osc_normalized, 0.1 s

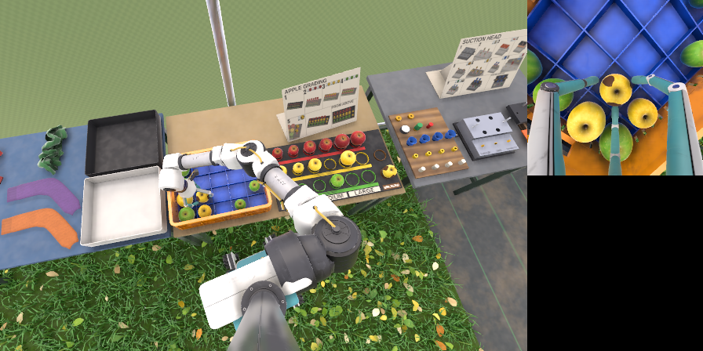R 475 117 54, 1 -21 -98, -100 -5 0, 72, tips 0 -43 199, 37 21 199, -36 21 199. Base. Camera 29 -24 1253, 33 -14 -93, -39 -92 0

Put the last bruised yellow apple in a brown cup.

[0.003, -0.004, -0.008, 0.000, 0.000, 0.000, 0.17, 0.000, 0.000, 0.000, 0.000, 0.000, 0.000, 0.000, 0.000, 0.000, 0.000, 0.000, 0.000]
